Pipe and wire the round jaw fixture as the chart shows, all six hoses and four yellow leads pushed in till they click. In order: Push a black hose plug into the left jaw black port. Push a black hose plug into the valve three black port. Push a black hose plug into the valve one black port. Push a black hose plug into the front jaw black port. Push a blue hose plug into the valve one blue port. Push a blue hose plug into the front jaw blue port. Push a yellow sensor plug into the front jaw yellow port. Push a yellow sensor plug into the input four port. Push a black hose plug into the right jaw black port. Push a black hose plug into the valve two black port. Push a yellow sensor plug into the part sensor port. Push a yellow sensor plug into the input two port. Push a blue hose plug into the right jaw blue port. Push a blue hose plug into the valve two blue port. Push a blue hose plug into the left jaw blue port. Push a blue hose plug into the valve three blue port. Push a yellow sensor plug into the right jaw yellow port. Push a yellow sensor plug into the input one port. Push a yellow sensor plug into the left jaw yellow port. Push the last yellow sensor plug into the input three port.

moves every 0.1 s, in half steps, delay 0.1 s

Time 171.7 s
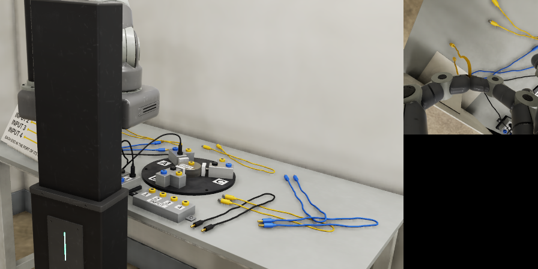C517 R392574731503599514599499486000t500488657i530594676m500505659r470595677e426470636

R598548518506500500500
R594554519504500499500
R592558520
R594560519503502497500
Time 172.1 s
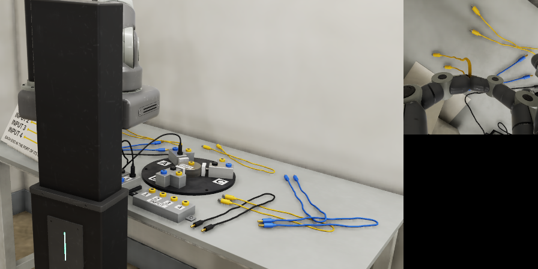C517 R412586735503598517599499486000t500488657i530594676m500505659r470595677e433472639

R592562518
R588564516503502497500
R588564516
R587566514503500497500
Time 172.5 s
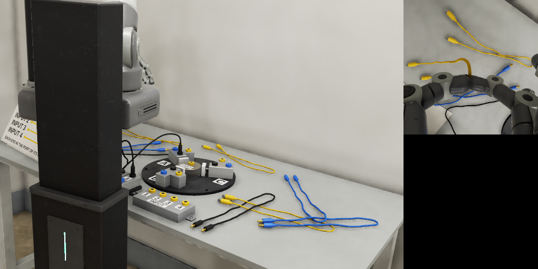C517 R433600739505598518599498485000t500488657i530594676m500505659r470595677e441477645

R585570516503502497500
R577574515502502496500
R567576513502502496500e530546532
R557578511502502496500
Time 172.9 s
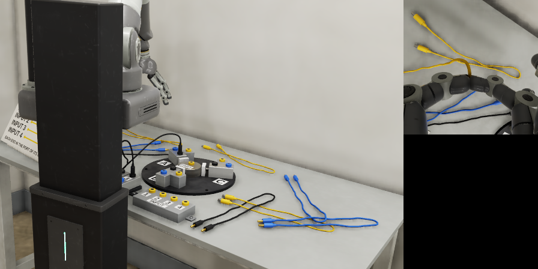C517 R450617742508598519599496484000t500488657i530594676m500505659r470595677e448487652

R553580509502502496500
R548584509500502497500
R543584507500504497500
R541580507500504494500
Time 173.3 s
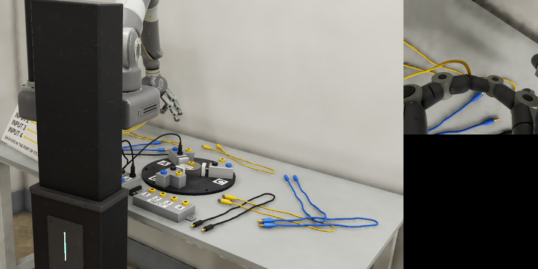C517 R461635744510598518598493482000t500488657i530594676m500505659r470595677e452500660

R536574505
R525564505502500496500
R521554503
R514548504
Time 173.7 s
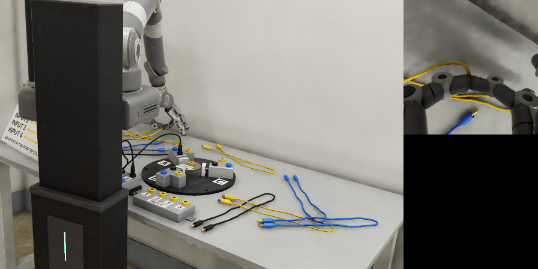C517 R467650745513597518598491481000t500488657i530594676m500505659r470595677e453511664

R513544502500500497500
R507526502
R502510499
hold
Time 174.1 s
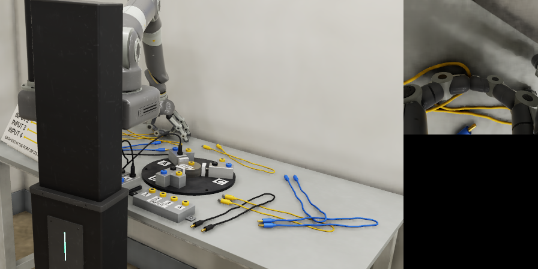C517 R469655746515597518597488481000t500488657i530594676m500505659r470597675e451516666

hold
Ri500501500r500498501
Rt500510494i500508496m500484488r500505497
R502506499t500498499i500517491m500502496r500512493
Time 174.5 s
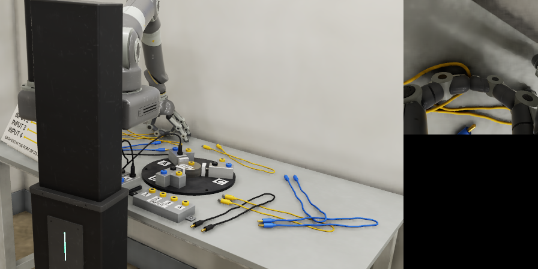C517 R469655746516597518597487481000t500488657i530596676m500505659r470597675e451516666

Rt500489502i500522487m500515500r500519489
Rt500487503i500520487m500517501r500516490
Rt500488501i500515488m500515501r500516488
Rt500494500m500506501r500511491
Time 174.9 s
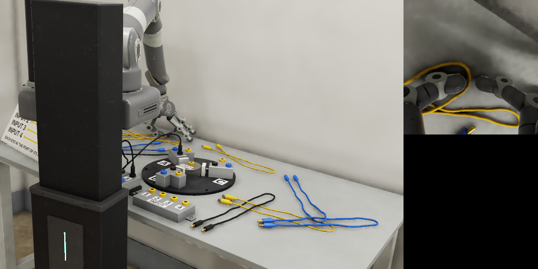C517 R469656746515597518598489481020t500478658i530620661m500521660r470617663e452517666

hold
Rt500501500
Rm500499500
Rm500499500
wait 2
R500472500t500499500m500501500
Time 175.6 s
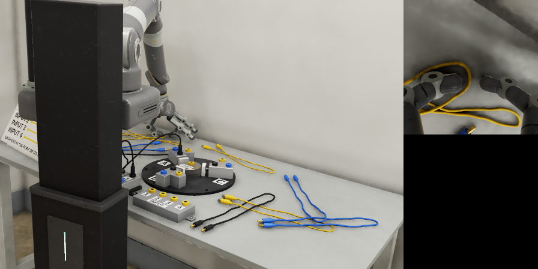C517 R469656746514597518598489481022t500476658i530624657m500522660r470624657e453516666

R499440496500498500500e508452485
R499414480497490500500
R496408459492480499500
R493420437487466498500
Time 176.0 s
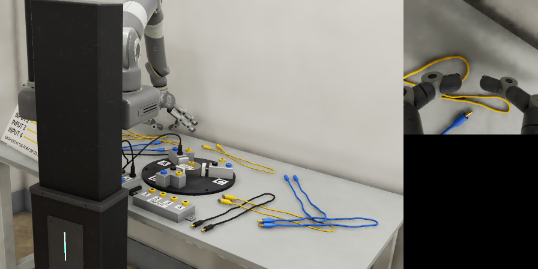C517 R469642743514597518598489486024t500476658i530624657m500523660r470624657e455501660

R491440417483456496500
R495458412480452496500
R500470418480452496500
R508482424480452496500
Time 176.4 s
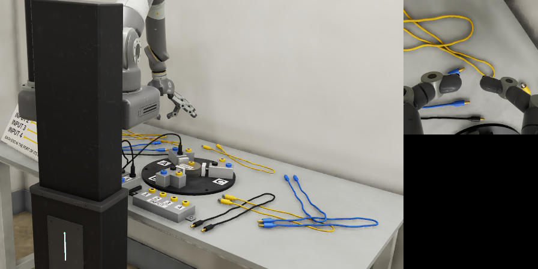C517 R467629725512599511597486520024t500475658i530624657m500523660r470625657e458486651

R515490429479452494500
R516498430478452493500
R516506430475454493500e516492491
R511514427474456491500e507498499
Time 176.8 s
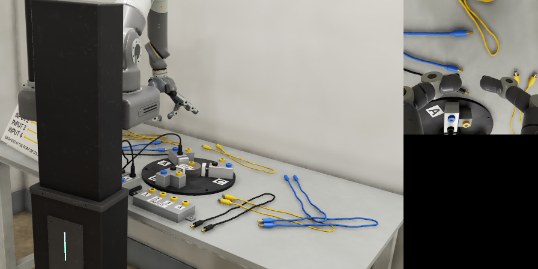C517 R470628709515599501582487556024t500475658i530624657m500523660r470625657e462482646

R508522424472458490500
R505538427474460488500
R503550434478464487500
R503558455485476489500
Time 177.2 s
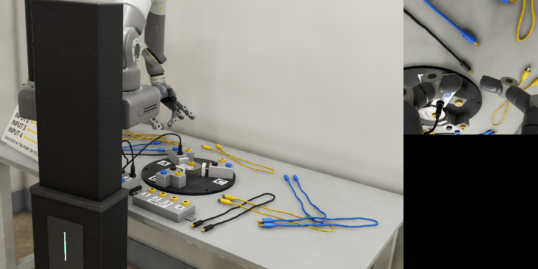C517 R472634693524596489559495581024t500475658i530624657m500523660r470625657e458484649

R502554477492488494500
R501534492
R500510497
hold
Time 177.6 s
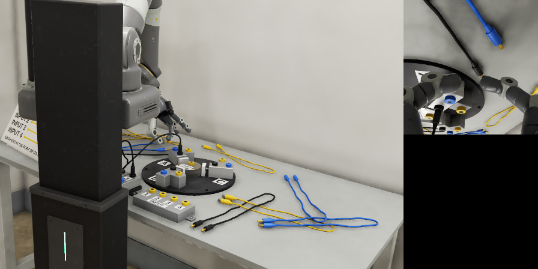C517 R473643688529595486551498586024t500475658i530624657m500523660r470625657e456489654

hold
R497522497
R496544493
R496552493
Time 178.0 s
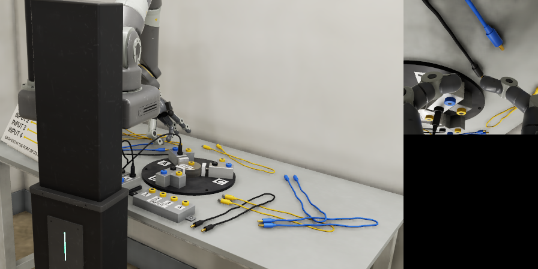C517 R472647687528595486551498586024t500475658i530624657m500523660r470625657e455493656

R497548497
R497538497
R499524498
R500512500
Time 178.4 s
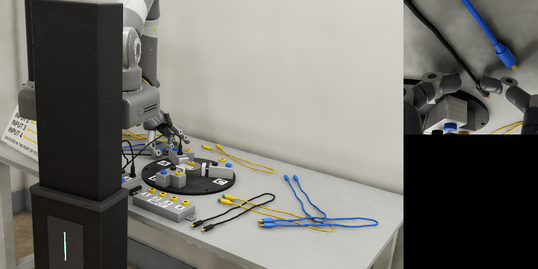C517 R471656686528595485552498586024t500475658i530625656m500523660r470625657e453499659

Ri500501500
hold
Rt500503501i500499501m500496500
Rt500504501m500495500
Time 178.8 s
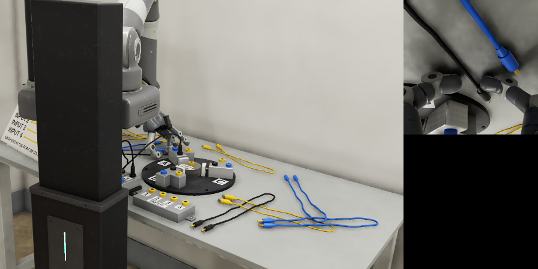C517 R471657686528595486552497586023t500476657i530627655m500523660r470625657e453499659

hold
Rt500503501m500495500
Rt500502501m500496500
Rt500502501m500496500
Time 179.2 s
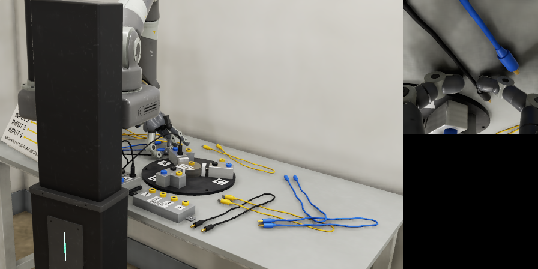C517 R471657686528595486552497586014t500480657i530626655m500517660r470625657e453499659

Rt500503501m500495500
Rt500503501
Rt500503501m500495500
Rt500503501m500495500
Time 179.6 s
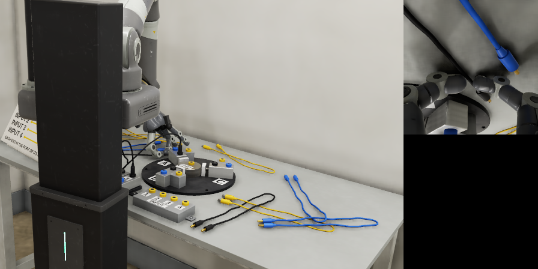C517 R471657686528595486552497586006t500483657i530626655m500512660r470625657e453499659

Rt500503501m500495500
Rt500504501m500495500
Rm500495500
Rt500504501m500495500
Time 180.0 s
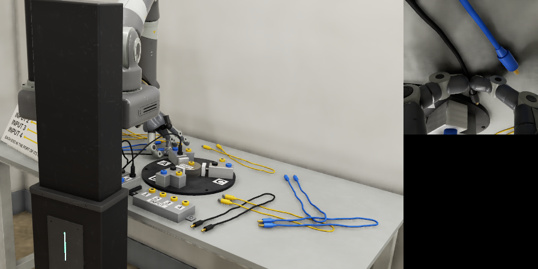C517 R471656686528595486552497586000t500485658i530626656m500509660r470625657e453499659

Rt500503499i500498502m500494497r500499501
R502506499t500509494i500495505m500484489r500494505
Rt500515490i500493506m500475481r500493506
Rt500517489i500493506m500473479r500492506
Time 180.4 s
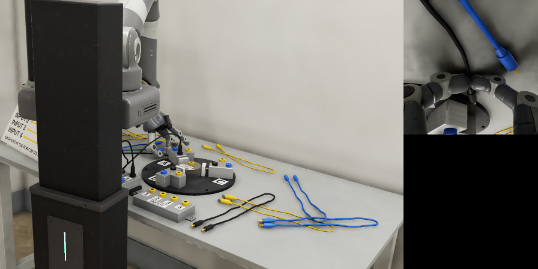C517 R471656686528595486552497586000t500486657i530625657m500508660r470622660e453499659

Ri500493506m500473480r500492506
Ri500493506r500492506
Rr500492505
Ri500493506r500492505
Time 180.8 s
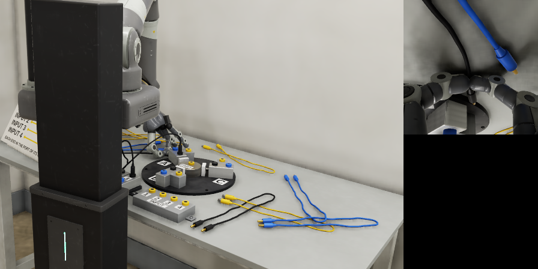C517 R471656687529595487551496586000t500487657i530623658m500507660r470612667e453499659

Ri500493506r500492505
R502504499497498500500r500492505
R507498508497484500500i500492507r500492505
R513494518497468500500i500491507r500493504e507496496
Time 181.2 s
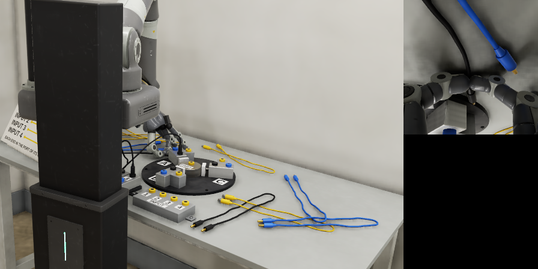C517 R472656687529595488550496587000t500487658i530622659m500507660r470603673e452499659

R517496528500452500500i500490508m500473480e505496496
R520500535500444500500t500517489i500490508
R520504538500440500500
R520506535499440498500
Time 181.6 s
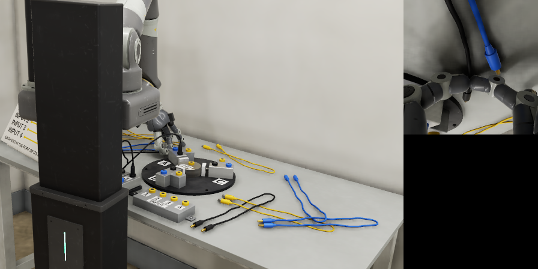C517 R476655694532595501516494598000t500487658i530613667m500507660r470597676e451497658

R518506530499448498500i500495503
R513506524499458498500i500494504
R506506513499474498500i500493504
Ri500493504m500473480
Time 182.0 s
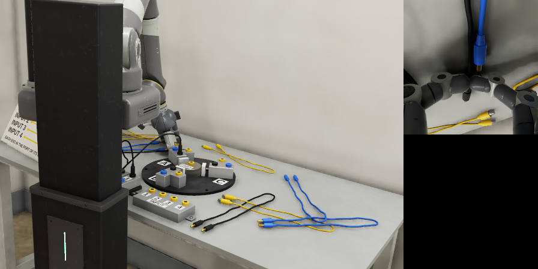C517 R480655701530594514482492598000t500487658i530611668m500507660r470597676e448497659

hold
Ri500492505
hold
Ri500494504
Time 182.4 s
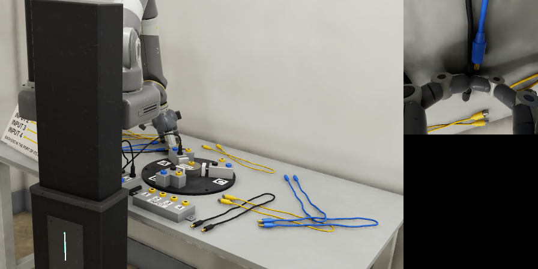C517 R480655701529594515481491598000t500487658i530609669m500507660r470597676e448497659

Rt500511492i500498501m500482486r500507496
Rt500499497i500504497m500500495r500519488
Rt500490500i500513490m500513499r500519488
Rt500489501i500513490m500515500r500516489
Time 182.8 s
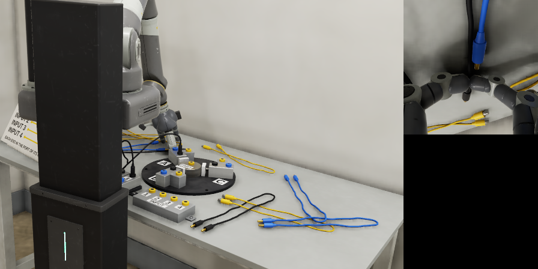C517 R480655701529594514481491598000t500486657i530612667m500508659r470608669e448498659

Rt500490501i500511490m500514502r500513490
Rt500495501i500506495m500506501
hold
Ri500501500
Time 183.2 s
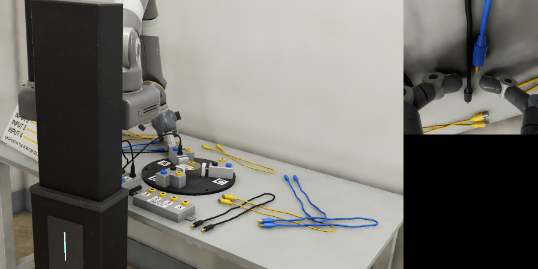C517 R480656701530594513480493598023t500476658i530625656m500522660r470624658e449498659

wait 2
Rt500501500
hold
R500496500
R500476500
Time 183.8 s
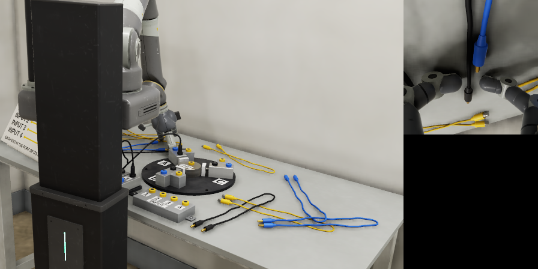C517 R480656701530594513480493598022t500476658i530625657m500522660r470625657e449498659

R500452500
R503428500
R508418501498500501500
R527440503494500500500
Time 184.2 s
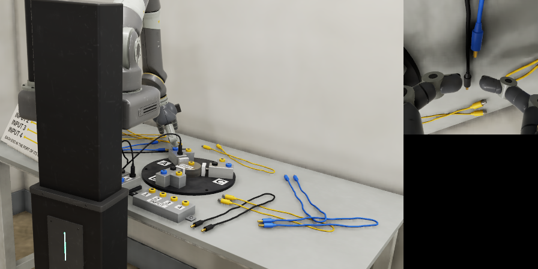C517 R480644701530594514479493598022t500476658i530625657m500522660r470625657e455486651

R541474504490500498500
R531514505
R513538502
R503530500
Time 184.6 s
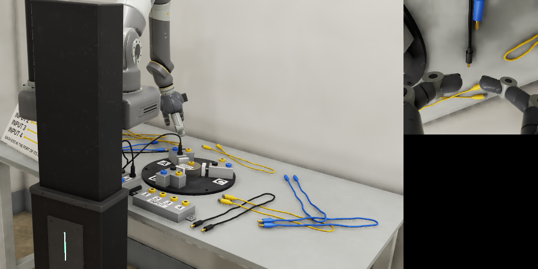C517 R486641701530595509479497598022t500476658i530625657m500522660r470625657e461488651

R500510500500500500500
R502500499
hold
R500504500
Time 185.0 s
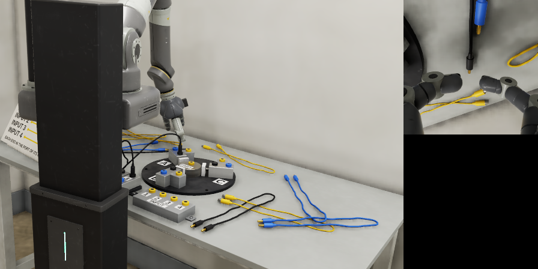C517 R487643701531595509479497598022t500476658i530625657m500522660r470625657e461489652

R500520500
R502540499
R500550500e495540525
R498550501
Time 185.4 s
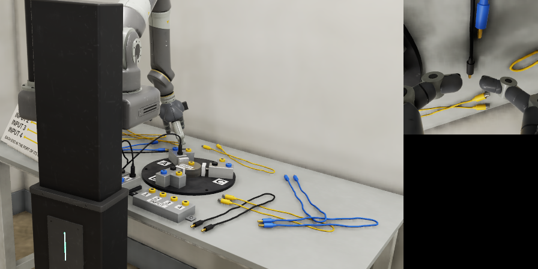C517 R487649701530595509480498598022t500476658i530625657m500522660r470625657e460495656

R500538500
R500524500
R500512500
hold
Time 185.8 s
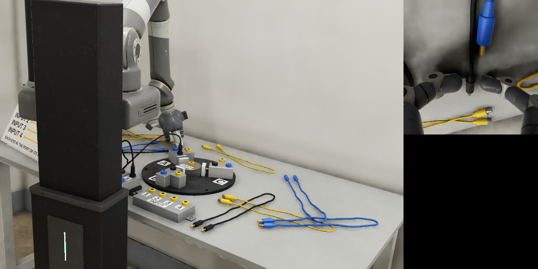C517 R487656702530595510480497598022t500477658i530627655m500522660r470625657e459499658

Ri500497502
Rt500503501m500496500
Rt500504501i500498502m500495500
Rm500495500
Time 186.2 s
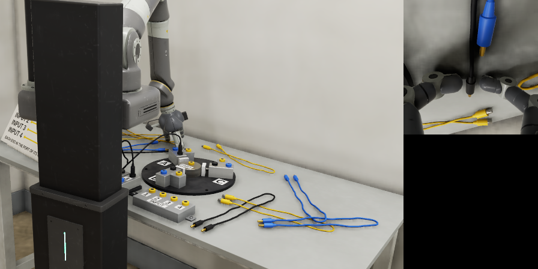C517 R487656701530595510480496598019t500478657i530627654m500520660r470625657e459499658

Rt500503501m500495500
Rt500503501m500495500
Rm500495500
Rt500503500m500495500
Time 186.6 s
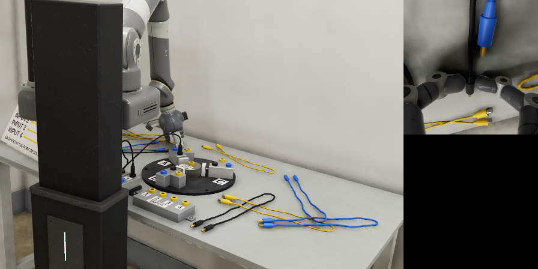C517 R487656701530595510480497598009t500482658i530627655m500515660r470625657e459499658

Rt500502499i500497503m500495498
Rt500508495i500494505m500485491r500496503
Rt500515491i500492507m500476483r500493506
Rt500516490m500474481r500492506
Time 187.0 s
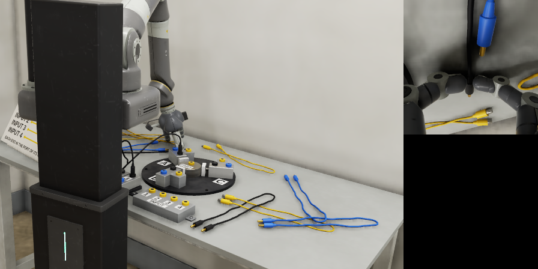C517 R487656702530595510480496598006t500483657i530626655m500512660r470622659e458499658

Rm500473482r500492506
Rt500516490r500492506
Rt500517490i500493506r500492505
Rm500473481r500492505
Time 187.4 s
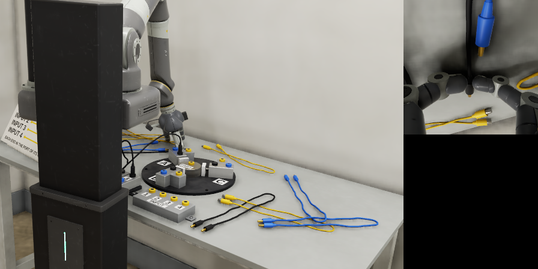C517 R487656702530595511480495598006t500483657i530625656m500512660r470613666e458499658

R500500497496498498500r500492505
R499472496494496500500i500493506m500472481r500492505
R496442495494492502500i500493506r500492505
R493426492491480511500i500492506m500472480r500493504
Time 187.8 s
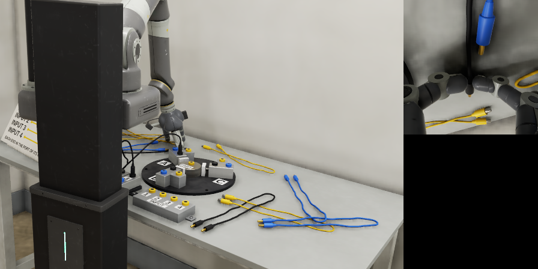C517 R486652702529595510477497597005t500484658i530620661m500512661r470603672e462494655

R489426491486466517500i500492506
R488440489483460520500t500518489i500492506
R486458491480460520500i500492505r500498500
R485472489477458520500i500492505
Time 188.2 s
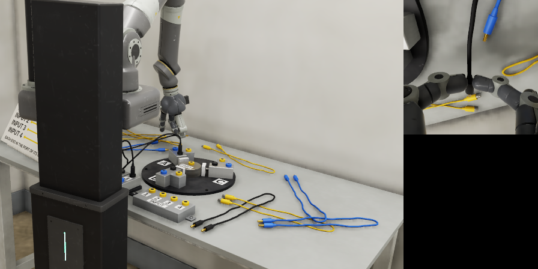C517 R483638699516599506454502589005t500484658i530612667m500512661r470598675e481486643

R487478485476456521500i500492505r500498500
R492478475475456520500t500517489i500492505r500498501
R498472467473458518500i500492504
R506466458470458518500
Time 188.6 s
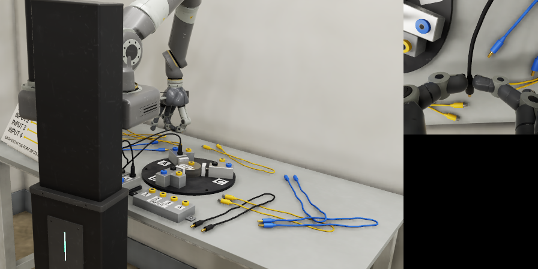C517 R481633694503600491427508568005t500484658i530602673m500512661r470595676e493489637

R513460448468458518500
R524452436466460516500i500496501
R532446427464460513500
R538442419462462512500
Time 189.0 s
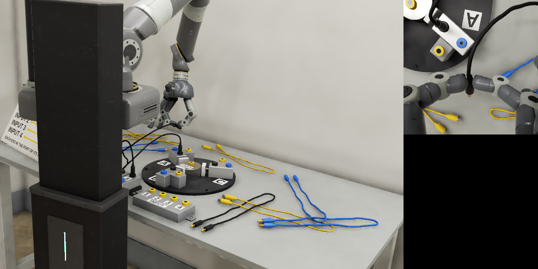C517 R485623681497595468409510539005t500484658i530595676m500512661r470594676e496488633

R543440415461464510500e498486489
R547440411461466507500e494482490
R547440408463468503500e485478492
R543444407460466500500
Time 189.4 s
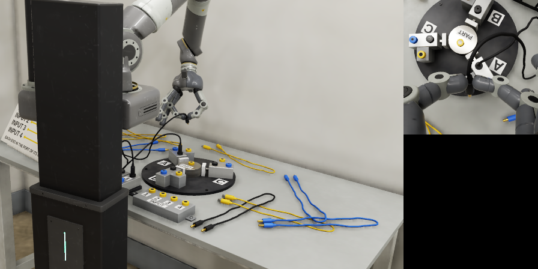C517 R494610662503583444401510510005t500484658i530594676m500512661r470594676e495482630

R535452406459462499500
R526464411459460496500
R514478416461460494500
R494498423461458492500
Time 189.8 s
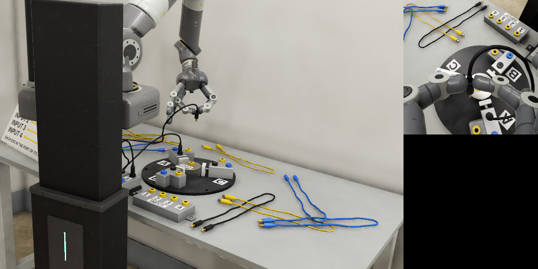C517 R501600642522565427403509479005t500484658i530594676m500512661r470594677e488479631

R478518432464456489500
R457542442467456489500e462554573
R439564452468454488500e455584592
R435582459474456488500
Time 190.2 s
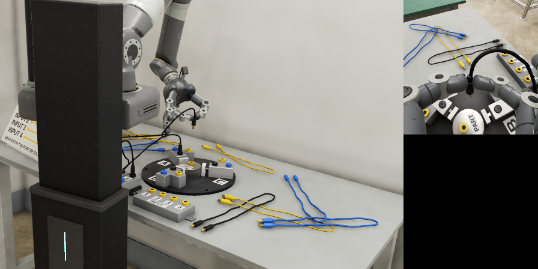C517 R496606627550543425416506447005t500484658i530594676m500512661r470594677e480490646

R439590466477462488500
R454586474484472490500
R474576483492482497500e466598546
R489554491497492500500
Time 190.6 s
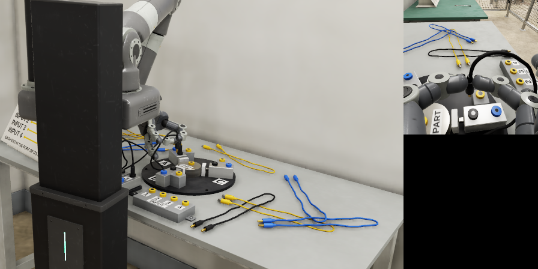C517 R484624621572526435433502426005t500484658i530594676m500512661r470594677e467515663

R496524495
Rt500517490m500473481
Rt500515491i500499501m500475484r500499500
Rt500512494i500496502m500480488r500496501
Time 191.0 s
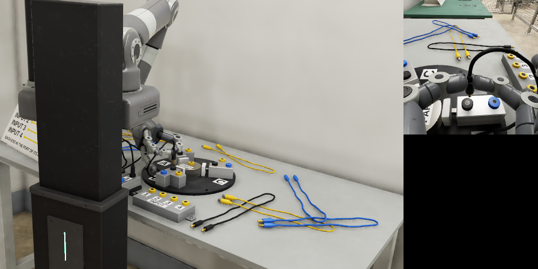C517 R483629621573526437434502425005t500484658i530594676m500512661r470594677e467518664

R500504503504500502500t500509495i500497502m500485491r500497501
R495510510508500503500i500499501r500500501
R497512508510500505500i500501500r500502500
R501512502
